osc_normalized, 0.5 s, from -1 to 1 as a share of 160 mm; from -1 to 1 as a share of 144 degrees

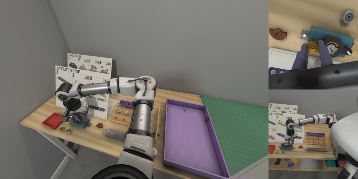R 676 152 61, 1 -1 -100, 13 99 0, 24. Base. Camera 250 -28 592, 71 -25 -65, -33 -94 0

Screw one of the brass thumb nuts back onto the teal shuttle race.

[0.000, -0.002, -0.001, 0.004, -0.001, -0.392, 1.00, 0.000, 0.000, 0.000]
